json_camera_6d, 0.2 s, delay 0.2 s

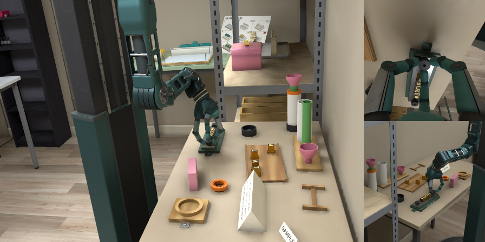R 100 68 1435, 10 93 36, -86 -10 50, 25, tips 0 -21 152, 19 11 152, -18 10 152. Base. Camera 647, -10 -93 -36
{"arm": {"position": [0.100, 0.068, 1.435], "rotation": [-0.505, 0.361, -0.784, -0.857, -0.105, 0.504], "gripper": 0.025, "thumb": [0.000, -0.021, 0.152], "index": [0.019, 0.011, 0.152], "middle": [-0.018, 0.010, 0.152]}, "base": [0.000, 0.000, 0.000]}

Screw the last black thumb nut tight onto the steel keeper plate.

{"arm": {"position": [0.100, 0.072, 1.436], "rotation": [0.322, 0.317, -0.892, -0.942, 0.205, -0.267], "gripper": 0.022, "thumb": [0.000, -0.020, 0.153], "index": [0.017, 0.010, 0.153], "middle": [-0.016, 0.009, 0.153]}, "base": [0.000, 0.000, 0.000]}
